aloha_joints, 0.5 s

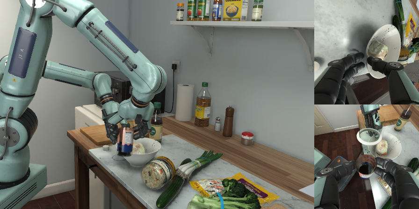R joints 70 -8 -10 120 8 84 -60, 248 -529 202, 51 37 -78, 50 -86 -8, 46, tips 0 -37 176, 15 31 178, -15 32 177. L joints -40 79 19 46 -19 71 88, 468 -448 83, -29 -50 -82, -41 -71 57, 6, tips 0 12 176, 15 -16 178, -15 -16 178. Torso joints 536. Camera -730 -817 554, 95 18 -24, 20 -98 5
[-0.702, 1.383, 0.334, 0.796, -0.329, 1.236, 1.535, 0.04, 0.000, 0.012, 0.176, 0.015, -0.016, 0.178, -0.015, -0.016, 0.178, 1.226, -0.140, -0.183, 2.100, 0.133, 1.458, -1.052, 0.30, 0.000, -0.037, 0.176, 0.015, 0.031, 0.178, -0.015, 0.032, 0.177, 0.536]

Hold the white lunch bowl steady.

[-0.702, 1.384, 0.334, 0.795, -0.329, 1.236, 1.534, 0.00, 0.000, 0.006, 0.174, 0.015, -0.007, 0.175, -0.015, -0.011, 0.176, 1.170, -0.096, 0.020, 2.006, -0.285, 1.440, -0.459, 0.21, 0.000, -0.022, 0.172, 0.015, 0.020, 0.175, -0.015, 0.021, 0.175, 0.536]
